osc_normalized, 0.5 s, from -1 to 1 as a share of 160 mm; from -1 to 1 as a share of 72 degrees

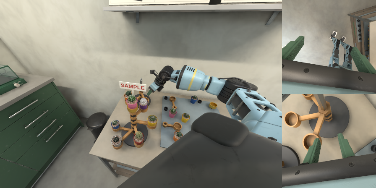R 576 -396 149, 43 15 -89, 32 -95 0, 41. L 334 396 420, 0 0 -100, 26 -97 0, 110. Base. Head -32 40. Camera 150 -45 590, 65 -41 -64, -53 -85 0

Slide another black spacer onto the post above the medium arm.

[-0.268, -0.288, -0.091, 0.021, -0.033, 0.514, 0.20, 0.000, 0.000, 0.000, 0.000, 0.000, 0.000, -1.00, 0.000, 0.000, 0.000, 0.000, 0.000]
